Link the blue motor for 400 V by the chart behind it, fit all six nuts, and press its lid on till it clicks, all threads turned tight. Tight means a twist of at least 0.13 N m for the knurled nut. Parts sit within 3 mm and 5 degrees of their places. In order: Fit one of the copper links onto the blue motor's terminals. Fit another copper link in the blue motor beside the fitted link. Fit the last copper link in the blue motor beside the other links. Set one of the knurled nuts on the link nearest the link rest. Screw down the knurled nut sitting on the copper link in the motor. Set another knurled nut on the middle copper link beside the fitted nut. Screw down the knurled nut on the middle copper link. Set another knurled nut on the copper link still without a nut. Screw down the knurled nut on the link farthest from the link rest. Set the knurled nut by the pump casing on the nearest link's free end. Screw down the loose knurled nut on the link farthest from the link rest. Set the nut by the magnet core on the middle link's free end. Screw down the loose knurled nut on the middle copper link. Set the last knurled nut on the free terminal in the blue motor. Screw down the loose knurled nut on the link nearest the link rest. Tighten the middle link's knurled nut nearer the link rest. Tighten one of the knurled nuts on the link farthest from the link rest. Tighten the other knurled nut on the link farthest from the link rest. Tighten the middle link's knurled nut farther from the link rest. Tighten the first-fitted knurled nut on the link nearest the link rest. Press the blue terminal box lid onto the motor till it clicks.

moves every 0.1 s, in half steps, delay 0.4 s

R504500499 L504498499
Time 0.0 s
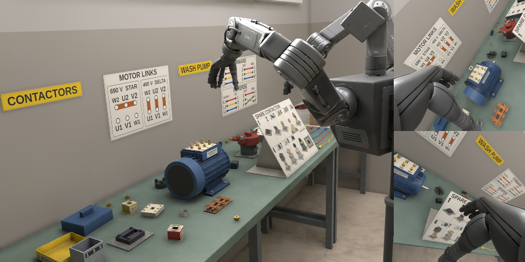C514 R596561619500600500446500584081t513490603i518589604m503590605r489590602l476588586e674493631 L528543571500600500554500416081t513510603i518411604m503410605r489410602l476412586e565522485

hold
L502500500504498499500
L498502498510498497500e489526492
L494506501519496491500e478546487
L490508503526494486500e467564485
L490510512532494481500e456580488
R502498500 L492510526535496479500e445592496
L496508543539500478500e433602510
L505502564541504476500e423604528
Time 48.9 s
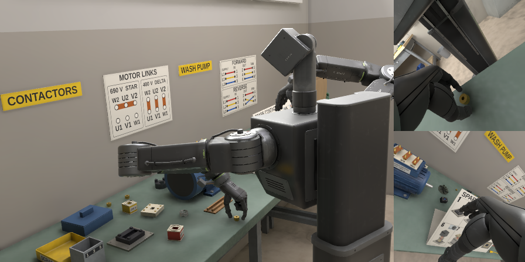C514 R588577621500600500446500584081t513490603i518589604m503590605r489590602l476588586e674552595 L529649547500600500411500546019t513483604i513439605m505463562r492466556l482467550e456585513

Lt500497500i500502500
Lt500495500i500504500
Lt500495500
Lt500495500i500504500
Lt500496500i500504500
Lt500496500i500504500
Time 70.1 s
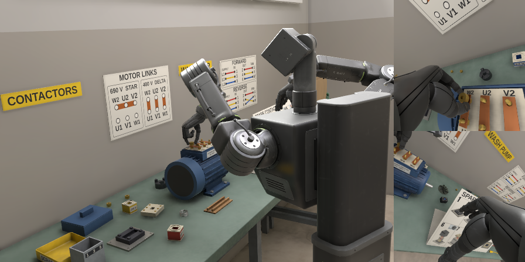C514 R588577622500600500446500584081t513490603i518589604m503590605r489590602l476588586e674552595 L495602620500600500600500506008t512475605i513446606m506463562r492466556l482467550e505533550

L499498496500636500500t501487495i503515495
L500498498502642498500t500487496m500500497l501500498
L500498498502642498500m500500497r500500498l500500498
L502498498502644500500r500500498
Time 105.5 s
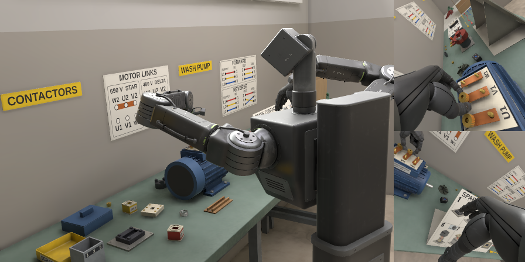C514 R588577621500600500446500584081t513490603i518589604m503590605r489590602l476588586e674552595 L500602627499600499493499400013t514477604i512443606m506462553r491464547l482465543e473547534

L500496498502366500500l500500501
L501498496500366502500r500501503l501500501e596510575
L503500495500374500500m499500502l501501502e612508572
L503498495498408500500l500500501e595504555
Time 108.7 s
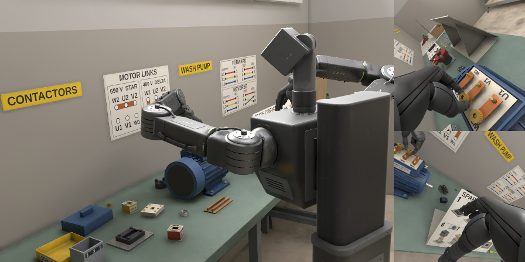C514 R588577622500600500446500584081t513490603i518589604m503590605r489590602l476588586e674552595 L499602628499600500419499441005t514473604i514448606m505463554r492466548l482465543e475566544

hold
L499498496t501491498i501511496r500499500
L499498496500494502500t500497499i500504499
L499498496500458502500t500501500i500499500r500501500e473486470
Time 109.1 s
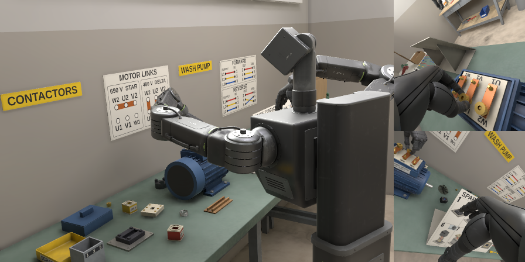C514 R588577622500600500446500584081t513490603i518589604m503590605r489590602l476588586e674552595 L500602628501600501408501461006t513473604i514449606m505462553r492465547l481465543e477566547

L497498496500416500500t500501500i500499500r500501500
L497498496500384500500t500502500i500498500e453442428
L499498494502372498500t500502500i500498500
L501498494504368497500t500504500i500495499m500500501r500500501l500500501
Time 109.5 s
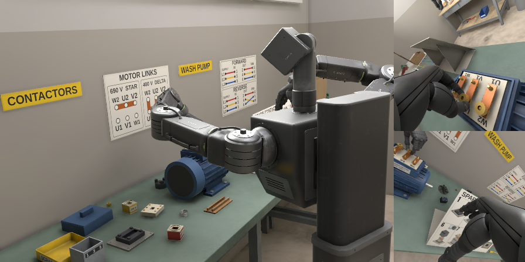C514 R588577622500600500446500584081t513490603i518589604m503590605r489590602l476588586e674552595 L500602628500600500410500456007t513475604i513448606m505462553r492464547l481465543e476565546

L503498495504366497500t500502500m500499503r500502502l500501503e532384473
L503498495504366497500i499498499m500502506r500501505
L501498496502366498500m500502506r500501504l501501504
L500496498502366500500m500501506e578438537
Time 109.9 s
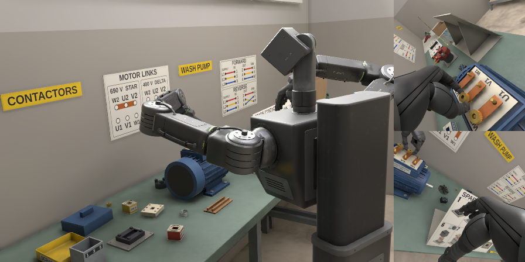C514 R588577621500600500446500584081t513490603i518589604m503590605r489590602l476588586e674552595 L499602627499600499458499409011t512477604i513445606m505462553r492465547l481465543e470554535

L498496498502364502500i500501500m500501503r500500502l500500502e566480553
L498496498502364502500m500500502l500500501
L498498498502362502500m500500501r500500502l500500501
L502498498500364502500r500500502l501501502e605506577
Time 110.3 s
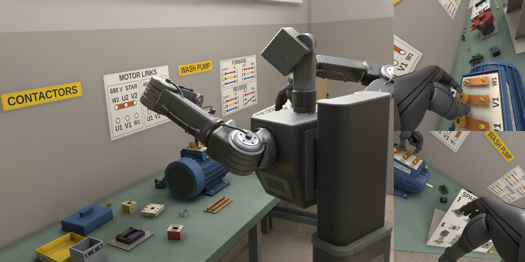C514 R588577621500600500446500584081t513490603i518589604m503590605r489590602l476588586e674552595 L500602627501600499522499403013t512478604i513442605m505464559r492467552l482466546e481538536

L503500495500370502500e628500574
L505498495500406502500l500500501e609496553
Lm500500501l500500501
hold
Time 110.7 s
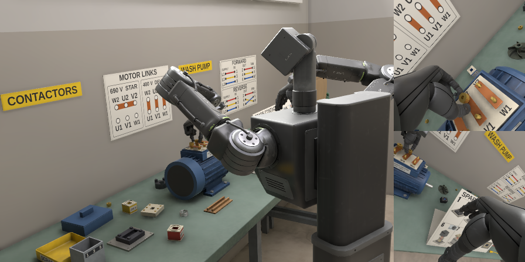C514 R588577622500600500446500584081t513490603i518589604m503590605r489590602l476588586e674552595 L499602627501600500589499454013t512478604i513443605m505464562r492467554l482467549e493538547

L499496496
hold
hold
Lt500496500i500505500
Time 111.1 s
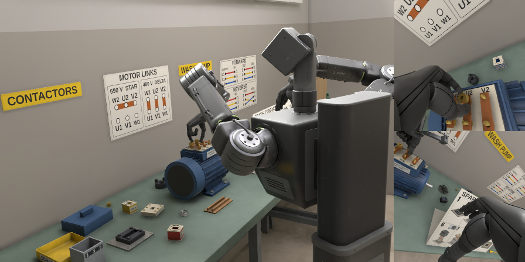C514 R588577622500600500446500584081t513490603i518589604m503590605r489590602l476588586e674552595 L500602627500600501600500492013t512478604i513443605m505464562r492467555l482467550e506537553

hold
Lt500496500i500505500
L499500496500508500500t500497500i500505500
L500500498500542500500t500499500i500501500e458496478
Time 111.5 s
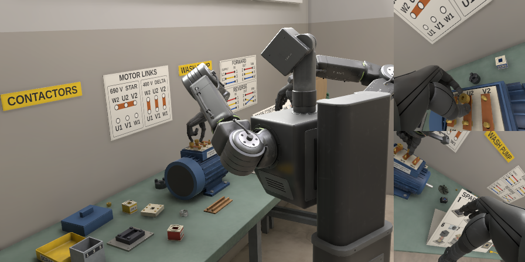C514 R588577622500600500446500584081t513490603i518589604m503590605r489590602l476588586e674552595 L500602627500600501600500493011t512477604i513443605m506464562r492467555l482467550e507537553

L500500498500582500500t501497499i501505498m500500499e421494457
L500500498500614500500t501492498i502509497m500500498r500499498l500500498e390502440
L499498496500628500500t501488496i502513495m500500497r500500497e373526434
L501496496502632500500i502512496l501500498
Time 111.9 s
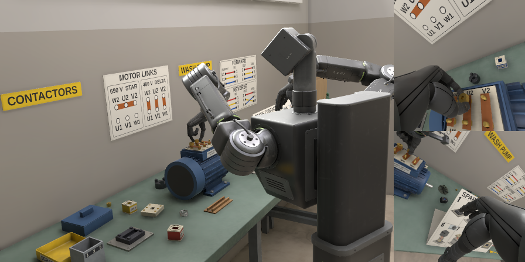C514 R588577622500600500446500584081t513490603i518589604m503590605r489590602l476588586e674552595 L499602627500600500599500487007t513475604i513447606m506464563r492467555l482467550e505536552

L502496498502632500500m500500497r500500498l501500498
L500496498502632500500t500489497i502512496r500500498
L500496498502632500500m500500497r500500498l500500498
L499496496502632500500r500500498l500500498
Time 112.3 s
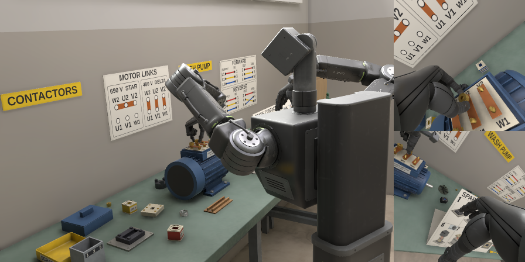C514 R588577621500600500446500584081t513490603i518589604m503590605r489590602l476588586e674552595 L499602627500600499569500428005t514473604i513448605m506464560r492466553l482467548e486539542

L498496498502632500500
L498498498502632500500i502513496m500500497r500500498l500500498
L500498498504632499500
L500498498504632497500e529564560
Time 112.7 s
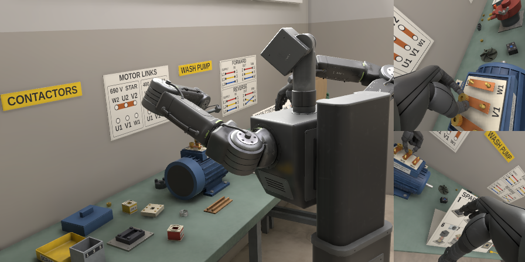C514 R588577622500600500446500584081t513490603i518589604m503590605r489590602l476588586e674552595 L500602627500600499502499400005t513473604i513448605m506464557r492467550l482467546e472549535

L501498496502628498500m500499498r499499499l500499499
L501496496504594497500
hold
hold
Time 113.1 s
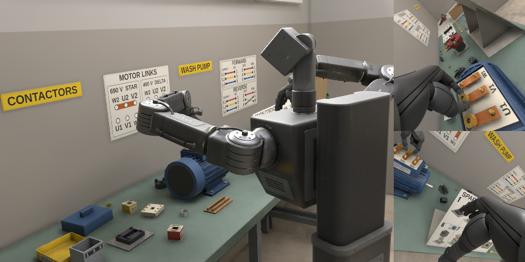C514 R588577621500600500446500584081t513490603i518589604m503590605r489590602l476588586e674552595 L499602628499600499442499419005t513473604i513448605m506463554r492467549l482467544e470563539

Lt499489496r500499499l500499499
hold
hold
L499498496t500494498i501506498
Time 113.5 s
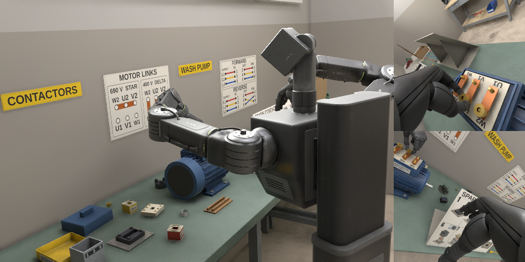C514 R588577622500600500446500584081t513490603i518589604m503590605r489590602l476588586e674552595 L500602628501600501410501456006t514473604i513448605m506462553r491466548l482466544e476567546

L500498498500494500500t501500500i500499500r500501501l500501501e502488500
L500498498498460500500t501501500
L497498496498418502500t500501500i500498500
L499498496500388500500t500502500i500498500
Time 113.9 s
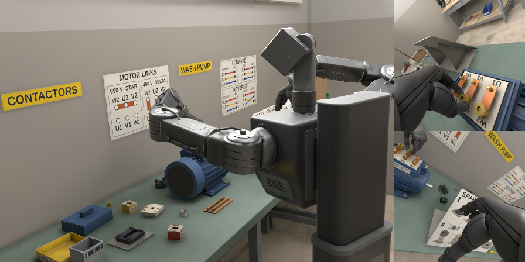C514 R588577622500600500446500584081t513490603i518589604m503590605r489590602l476588586e674552595 L500602628500600501410501457006t513474604i513448605m506462553r492465547l482465543e476567546

L499498494502374500500t500502500i500497500e472424437
L501498494504370497500t500502500i500497500
L503498495504370497500t500502500m500501503r500500501l501500501e533386477
L503498495504368497500m500501506r500500503l501501503
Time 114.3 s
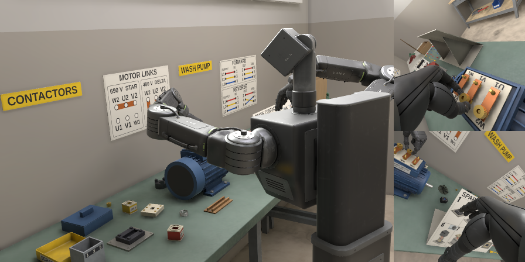C514 R588577622500600500446500584081t513490603i518589604m503590605r489590602l476588586e674552595 L499602628499600499424499435009t513475604i513446605m506462553r492466548l481466544e472561540

L502498498504368497500m500501507r500501503
L500496498502366500500r500500505
L498496498502366500500l500500503e571476554
L498496498502366502500m499500502
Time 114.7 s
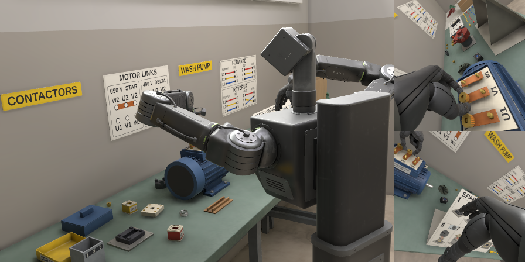C514 R588577621500600500446500584081t513490603i518589604m503590605r489590602l476588586e674552595 L500602627499600499496499400012t513478604i513443605m506463555r492466549l482466545e474545534

L500498498502366502500r500500502
L501500496500366502500m500500502l500500502e598512576
L503500495500372500500e622504573
L505496495500408500500
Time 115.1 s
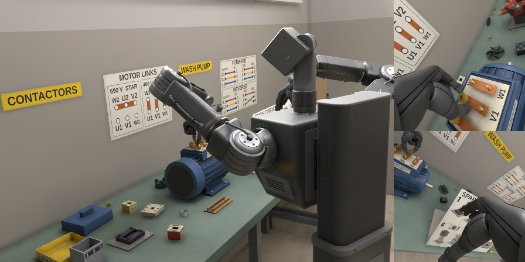C514 R588577621500600500446500584081t513490603i518589604m503590605r489590602l476588586e674552595 L499602627501600500565499424013t513478604i513443606m506464560r492466554l482467548e486537541

L506494497500448500500e567500530
hold
hold
hold
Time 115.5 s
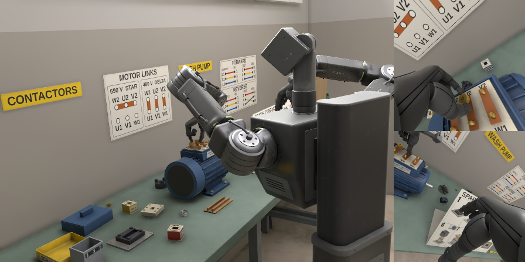C514 R588577622500600500446500584081t513490603i518589604m503590605r489590602l476588586e674552595 L499602627500600501599500483013t513478604i513443606m506464562r492466555l482467550e503537552

hold
Lt499496500i500506500
hold
L499500496500502500500i500506500
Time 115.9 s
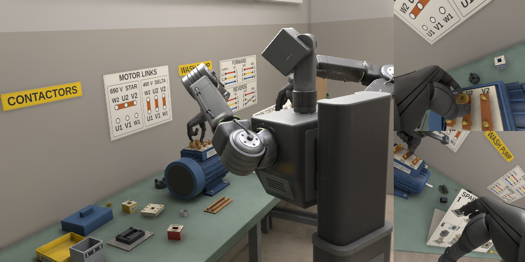C514 R588577621500600500446500584081t513490603i518589604m503590605r489590602l476588586e674552595 L499602627500600501600500492013t513478604i513443606m506464562r492466555l482467550e506537553

L499500496500508500500t500497500i500501499
L499500496500544500500t500497500e456496478
L499498496500582500500t500499500i500505499e421494457
L499498496500614500500t500495498i501510498m500500499r500500499l501500499e390502440
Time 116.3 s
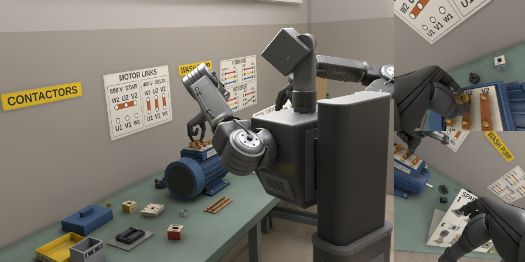C514 R588577622500600500446500584081t513490603i518589604m503590605r489590602l476588586e674552595 L500602627500600500600500492007t512475604i513447606m506464562r492466555l482467550e506537553

L499498496502626500500t501490497i503515496m500500497r500500497l501500498e373526434
L501498496502632500500t501488496
L502498498502632500500m500500497l501500498
L502498498502632500500m500500497r500500498l500500498
